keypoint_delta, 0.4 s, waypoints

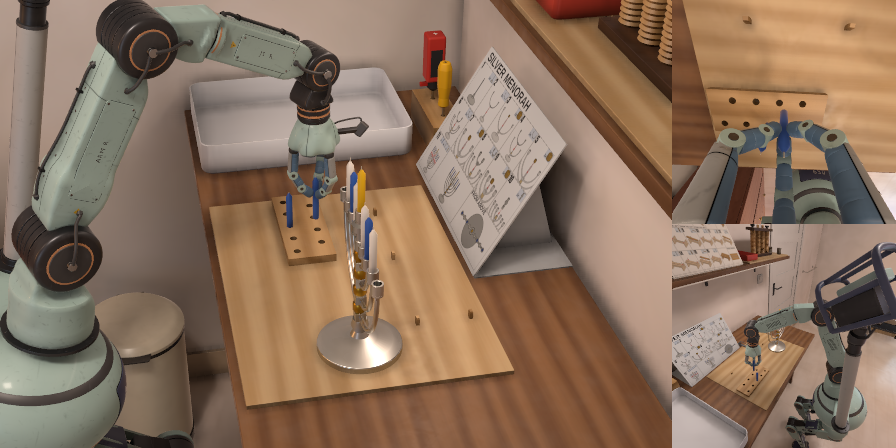R -42 1080 1790, 0 100 0, -27 0 -96, 7, tips 0 -12 146, 10 6 147, -9 5 147. Base. Camera 1201, 0 54 84, 100 0 0

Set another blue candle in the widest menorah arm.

R481409393500499492499499507t500510495i487492492m513492492
